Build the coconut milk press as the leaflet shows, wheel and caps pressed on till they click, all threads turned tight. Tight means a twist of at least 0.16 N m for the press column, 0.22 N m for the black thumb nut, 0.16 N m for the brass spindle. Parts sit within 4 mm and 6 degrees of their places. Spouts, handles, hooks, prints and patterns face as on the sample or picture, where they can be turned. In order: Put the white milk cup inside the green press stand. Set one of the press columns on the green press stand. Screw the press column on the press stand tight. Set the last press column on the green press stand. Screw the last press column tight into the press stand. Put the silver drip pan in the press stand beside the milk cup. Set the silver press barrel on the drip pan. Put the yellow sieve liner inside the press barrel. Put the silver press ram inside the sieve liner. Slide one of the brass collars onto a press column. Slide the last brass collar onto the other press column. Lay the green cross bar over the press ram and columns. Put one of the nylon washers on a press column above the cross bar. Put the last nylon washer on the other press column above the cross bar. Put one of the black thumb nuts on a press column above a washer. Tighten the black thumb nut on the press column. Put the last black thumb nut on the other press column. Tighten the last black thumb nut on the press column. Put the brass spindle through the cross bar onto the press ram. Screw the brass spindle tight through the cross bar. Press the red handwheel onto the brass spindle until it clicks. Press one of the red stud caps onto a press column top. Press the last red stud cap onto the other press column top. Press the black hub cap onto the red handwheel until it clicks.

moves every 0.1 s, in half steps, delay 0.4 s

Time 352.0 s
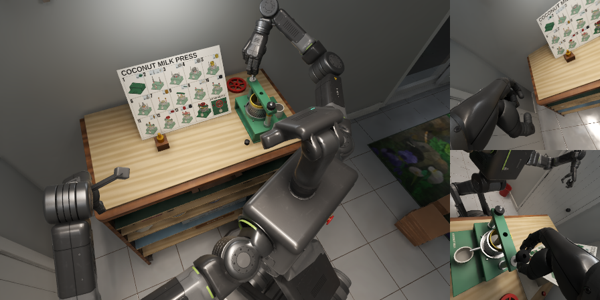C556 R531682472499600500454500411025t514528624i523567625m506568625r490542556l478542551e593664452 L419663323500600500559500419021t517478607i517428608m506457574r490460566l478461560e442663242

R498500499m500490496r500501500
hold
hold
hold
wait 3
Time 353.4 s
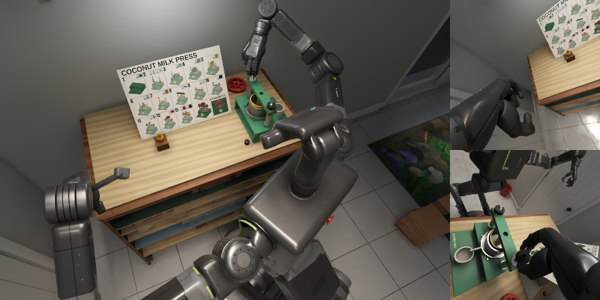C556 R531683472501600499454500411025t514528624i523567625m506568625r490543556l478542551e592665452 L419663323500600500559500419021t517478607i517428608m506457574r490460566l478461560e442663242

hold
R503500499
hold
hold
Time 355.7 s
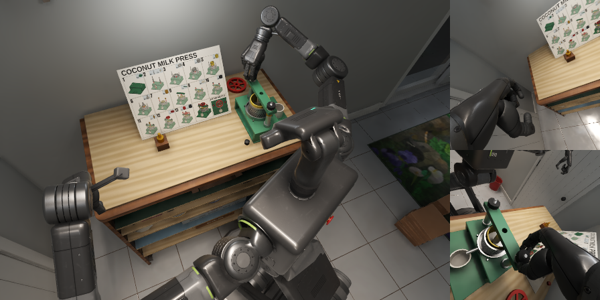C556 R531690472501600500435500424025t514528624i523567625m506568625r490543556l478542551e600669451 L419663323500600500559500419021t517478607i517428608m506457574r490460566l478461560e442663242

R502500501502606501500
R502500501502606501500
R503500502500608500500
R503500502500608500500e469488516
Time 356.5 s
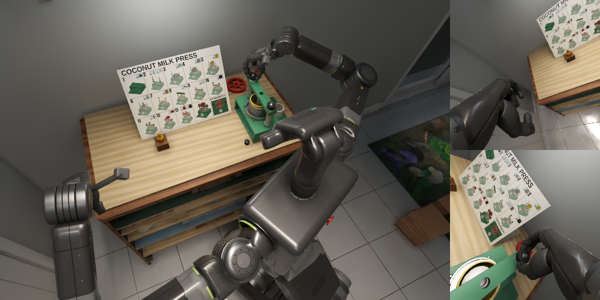C556 R530690472500600499431500573025t514528624i524567625m506569625r490543556l478542551e620668445 L419663322500600500559500419021t517478607i517428608m506457574r490460566l478461560e442663242

R503500499499596497500e427428505
R504500500501580498500e447410491
R504500500500570500500e454412484
R504500500500572500500e449422481
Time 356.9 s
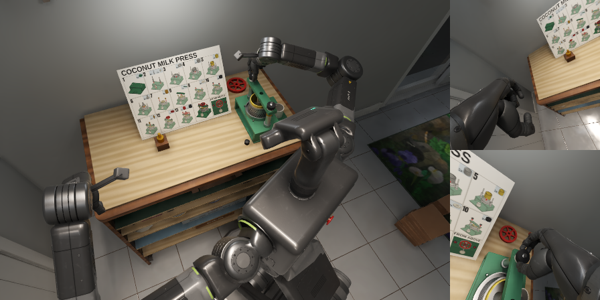C556 R530690472499600500507500600025t515528624i524567625m506568624r490543556l478542551e603662450 L419663322500600500559500419021t517478607i517428608m506457574r490460566l478461560e442663242

R504500500498574499500e445432479
R505500499498556499500e459454482
R505500499500526500500
hold
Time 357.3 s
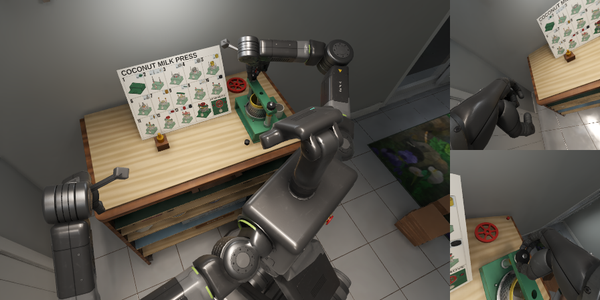C556 R530690472500600500562500579025t515528624i524567625m506568624r490543556l478542551e591644447 L419663323500600500559500419021t517478607i517428608m506457574r490460566l478461560e442663242

hold
R504498500500500500500
hold
Rt501522494
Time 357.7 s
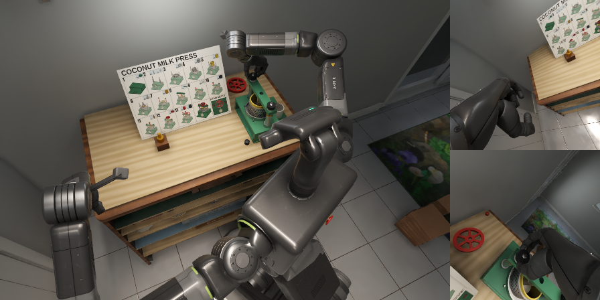C556 R530690472500600501584499554025t515527624i524567625m506568624r490543556l478542551e586638445 L419664323500600500559499419021t517478607i517428608m506457574r490460566l478461560e442663242

hold
hold
R504500498497494501500t500512497i499495499m500495499
R504500498497488501500t500501500i500499500m500499500e508490495
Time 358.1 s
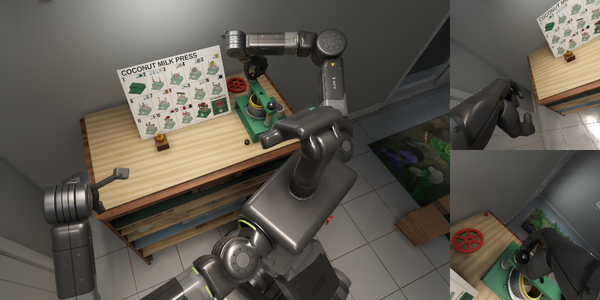C556 R530690472501600502584499554025t515527624i523566625m506567624r490543556l478542551e585638445 L419663323500600500559500419021t517478607i517428608m506457574r490460566l478461560e442663242

R504500498497474501500t500499500i500501500m500501500e520482491
R504500498497456501500t500499500i500502500m500502500
R503500499497428501500t499499500i500502500m500503500
R503502499499404502500t498498500i500503500m500503500
R503500499499392502500t498498499
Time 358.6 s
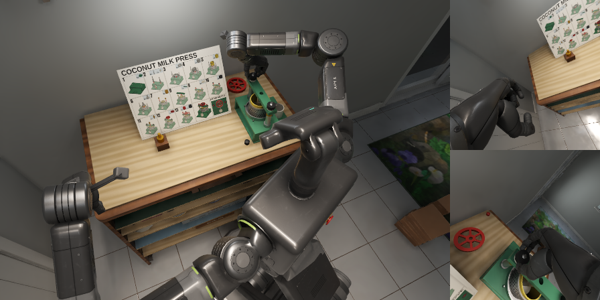C556 R530690472500600501581499559027t516525625i524567625m506567625r490543556l478542551e586637445 L419663323500600500559500419021t517478607i517428608m506457574r490460566l478461560e442663242

R503498499499390502500t499498499m500500499
R501498498500392500500i500501500m500500501r500500503l500499501
R498498499502394501500m500501501r500498506l501498505e585554486
R498498499501396503500r500499504l501497505
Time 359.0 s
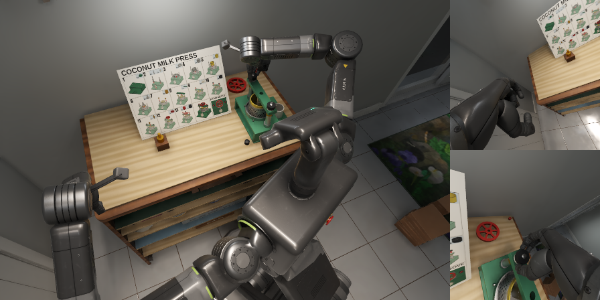C556 R530690472500600500528500596033t515523625i524570625m506571625r490543556l478542551e603641444 L419663323500600500559500419021t517478607i517428608m506457574r490460566l478461560e442663242

R500498500499398502500r500498506l501498506
R502498501499400502500r500498503
R499498502499402502500r500498503
R499498502499402502500r500500502l500500502
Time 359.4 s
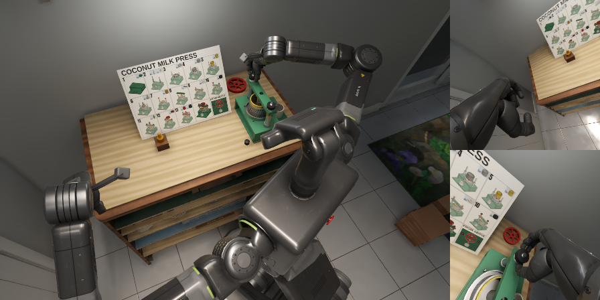C556 R531690472501600500451500587035t515521624i524572625m506571625r490542561l478540555e621653442 L420663323500600500559500419021t517478607i517428608m506457574r490460566l478461560e442663242

R499500502499404502500l500500501
R499500502502402501500
R500498500502398501500e451480520
R498498499500396500500
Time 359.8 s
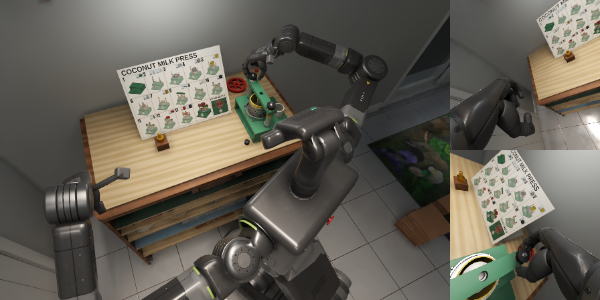C556 R531690472501600499405501532036t515521624i524572626m506572625r490540565l479539558e625659441 L420663323500600500559500419021t517478607i517428608m506457574r490460566l478461560e442663242

R497498501500394500500
R498500499499400502500
R500498500499414502500e416488520
R500498500500440500500
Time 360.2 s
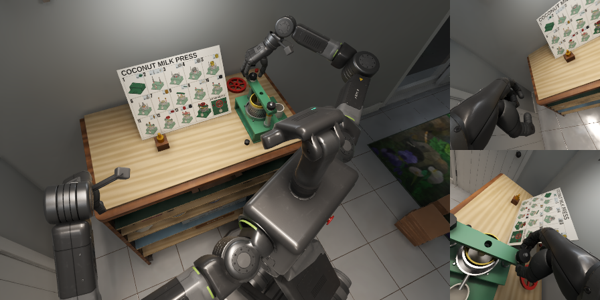C556 R531690472501600500405501468035t515521624i524572625m506572626r490540565l478539559e619657444 L420663323500600500559500419021t517478607i517428608m506457574r490460566l478461560e442663242

R500498500501472498500
hold
R503498499500500500500l501500501
hold
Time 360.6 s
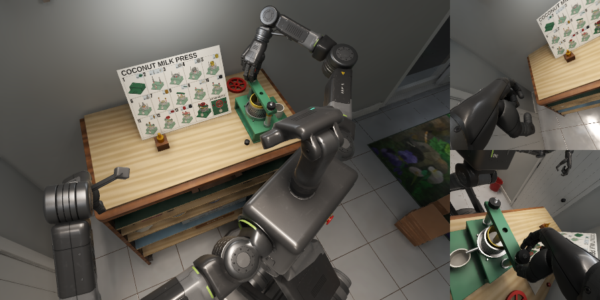C556 R530690472500600500450499413035t515521624i524571625m506572626r490540565l478539559e598654449 L419663323500600500559500419021t517478607i517428608m506457574r490460566l478461560e442663242

R503498499500502500500t500504500i500495500m500495500
R501498498502506501500
R501498498502518501500t500504500i500495500m500495500
R502500501500534500500t500503501i500499500m500500499
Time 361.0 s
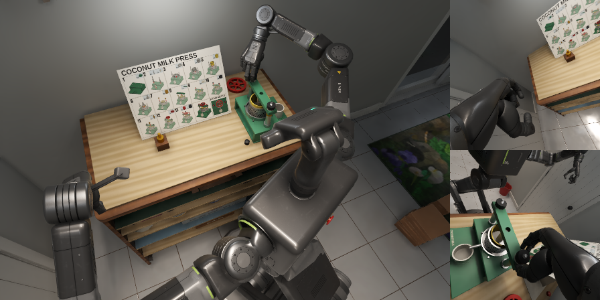C556 R530690472500600499453500412035t515521624i524571625m506572626r490541566l479539560e597654449 L420663323500600500559500419021t517478607i517428608m506457574r490460566l478461560e442663242

R502500501500556500500t501504499i500497499m500497498l500500499e554500488
R503500499500582500500t502512497i499493498m500493497r500500498l500500498
R503498499500600500500t503519494i498489497m500489497r500500497l500500497
R503498499500606500500t503519494i498489497
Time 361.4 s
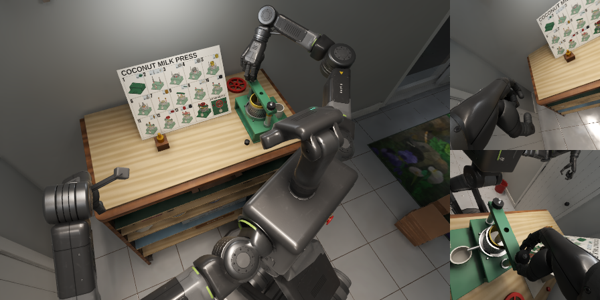C556 R530690472500600500445500416029t515524624i524567626m506568626r490541566l479539560e599654449 L419663323500600500559500419021t517478607i517428608m506457574r490460566l478461560e442663242

R503498499502604501500t503519495i498488497m500488497r500500497l501501497
R503498499501600503500r500500497e555510475
R502498501502596501500l501501498
R502498501500598500500r500500497l500500498
